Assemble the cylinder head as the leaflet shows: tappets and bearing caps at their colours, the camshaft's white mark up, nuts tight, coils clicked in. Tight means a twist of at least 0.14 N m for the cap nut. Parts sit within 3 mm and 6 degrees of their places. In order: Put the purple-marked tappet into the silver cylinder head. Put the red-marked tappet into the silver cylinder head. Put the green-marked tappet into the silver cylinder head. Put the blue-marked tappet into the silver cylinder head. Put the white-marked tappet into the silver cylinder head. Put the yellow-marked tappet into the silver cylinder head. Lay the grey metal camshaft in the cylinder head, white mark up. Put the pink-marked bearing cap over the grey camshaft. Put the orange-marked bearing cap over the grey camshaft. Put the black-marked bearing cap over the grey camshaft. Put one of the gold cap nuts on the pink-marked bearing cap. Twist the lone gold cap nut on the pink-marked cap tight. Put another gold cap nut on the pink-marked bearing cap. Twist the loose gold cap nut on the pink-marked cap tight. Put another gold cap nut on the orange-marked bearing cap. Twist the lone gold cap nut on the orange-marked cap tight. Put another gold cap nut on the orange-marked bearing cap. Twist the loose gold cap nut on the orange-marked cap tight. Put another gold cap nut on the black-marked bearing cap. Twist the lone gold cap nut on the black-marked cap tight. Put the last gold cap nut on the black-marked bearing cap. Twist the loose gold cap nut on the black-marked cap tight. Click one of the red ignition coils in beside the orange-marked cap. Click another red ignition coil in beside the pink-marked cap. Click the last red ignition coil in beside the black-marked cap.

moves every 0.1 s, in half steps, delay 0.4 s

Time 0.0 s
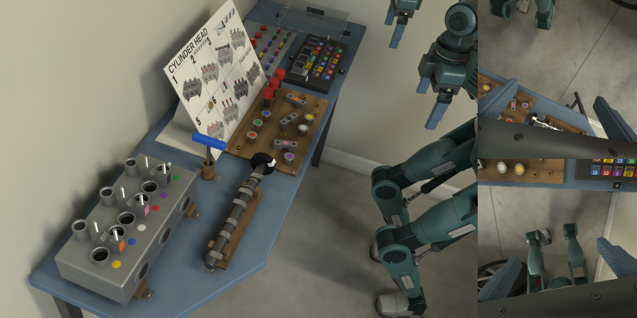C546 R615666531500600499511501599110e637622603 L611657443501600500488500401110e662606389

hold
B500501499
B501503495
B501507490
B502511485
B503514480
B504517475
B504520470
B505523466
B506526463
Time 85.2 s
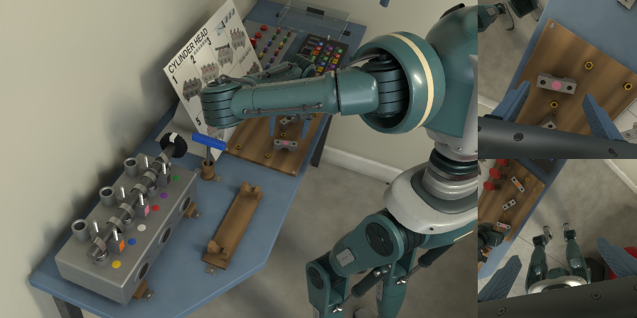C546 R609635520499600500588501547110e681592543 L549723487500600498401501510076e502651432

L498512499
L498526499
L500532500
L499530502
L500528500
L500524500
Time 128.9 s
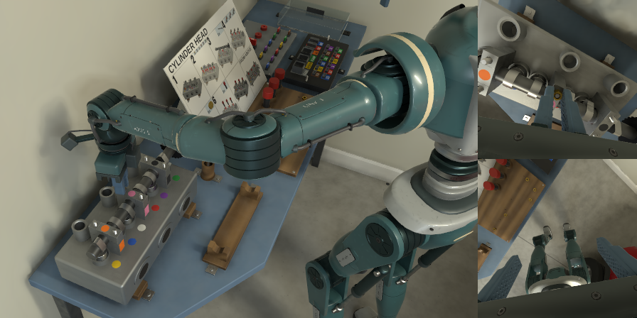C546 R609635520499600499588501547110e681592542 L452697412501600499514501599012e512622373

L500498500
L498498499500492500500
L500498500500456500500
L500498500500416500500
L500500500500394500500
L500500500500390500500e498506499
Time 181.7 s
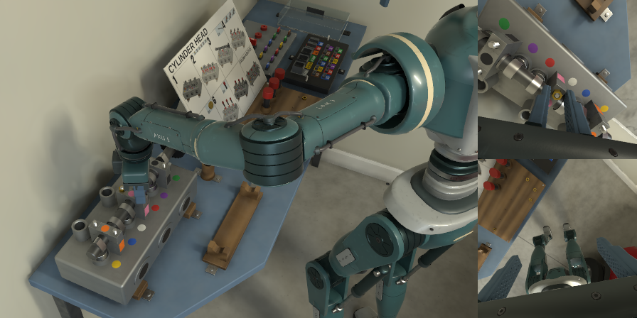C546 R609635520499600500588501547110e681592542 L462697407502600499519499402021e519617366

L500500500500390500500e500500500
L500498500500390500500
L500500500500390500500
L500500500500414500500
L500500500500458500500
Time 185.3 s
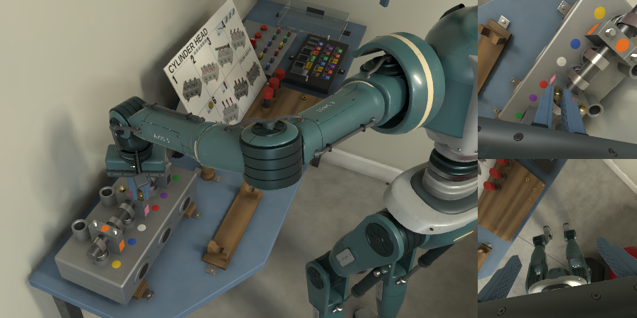C546 R609635520499600500588501547110e681592542 L462697407502600499400502507012e519618365

L500498500500610500500
L500498500500610500500
L500498500500610500500
L500498500500586500500e501508498
L500498500500542500500
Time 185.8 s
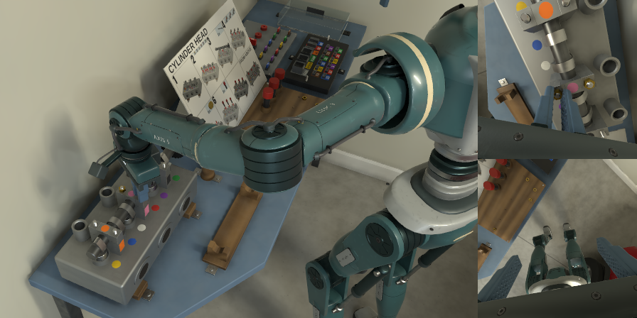C546 R609635520499600499588501547110e681592542 L462697407502600499453502588012e519619365

L500498500500512500500
hold
hold
L500498500500498500510
L500498500500498500509
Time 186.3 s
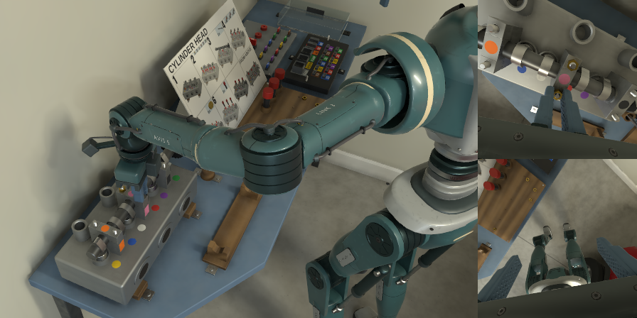C546 R609635520499600500588501547110e681592542 L462698407502600499520501598012e519620365

hold
hold
L500500500500476500500
L500500500500434500500
L500500500500404500500
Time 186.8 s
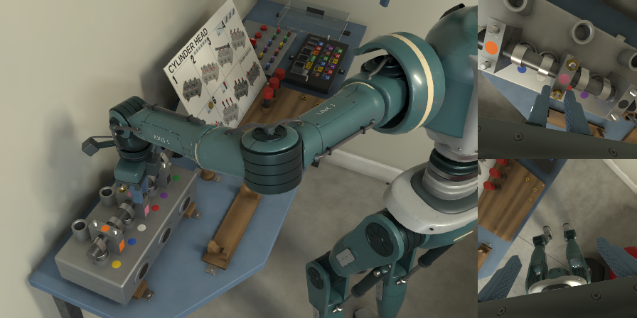C546 R609635520499600500588501547110e681592542 L462697407502600499520501598021e519620365

L500500500500392500500
L500500500500390500500
L500500500500390500500e500500500
L500500500500390500500
L500500500500390500500
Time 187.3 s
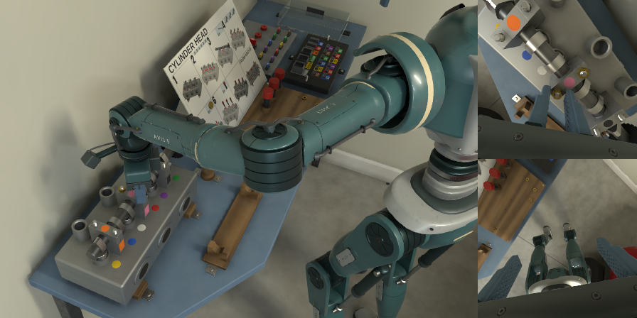C546 R609635520499600499588501547110e681592542 L462697407502600499469501595021e519619365

L500500500500392500500
L500500500500390500500e500500500
L500500500500390500500
L500500500500390500500
L500500500500390500500
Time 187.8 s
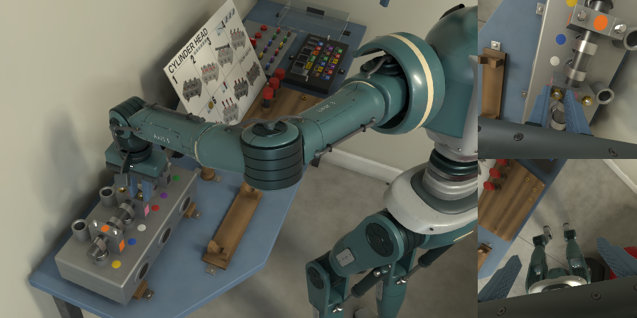C546 R609635520499600499588501547110e681592542 L462697407501600499403502525021e519619365

L502502501501390498500e500500500
L502500501501390498500
L500500500500390500500
L498500499500390500500
L500500500500390500500e500500500
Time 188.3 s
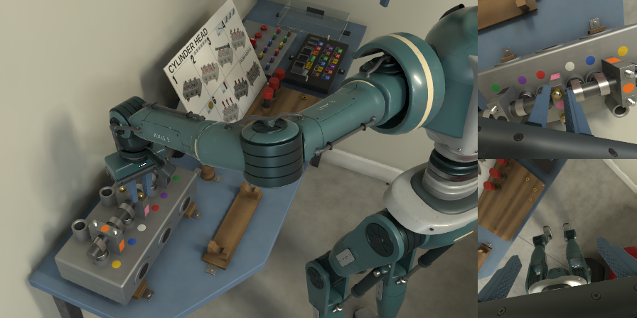C546 R609635520499600500588501547110e681592542 L462697407501600499427500431021e519618366

L500500500500390500500
L500500500500390500500
L500500500500390500500
L500500500500390500500e500500500
L500500500500390500500
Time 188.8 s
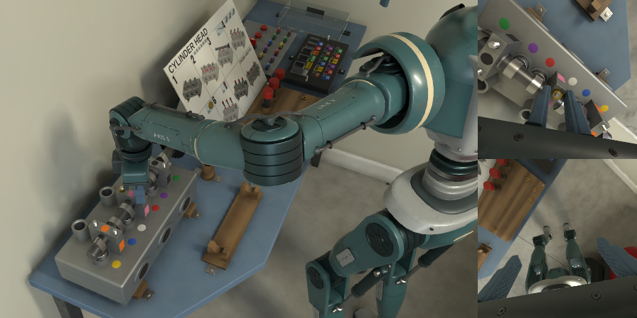C546 R609635520499600500588501547110e681592542 L462697407501600499519499402021e519617366

L500500500500392500500
L500500500500390500500
L500500500500390500500
L500500500500414500500e501504498
L500500500500458500500
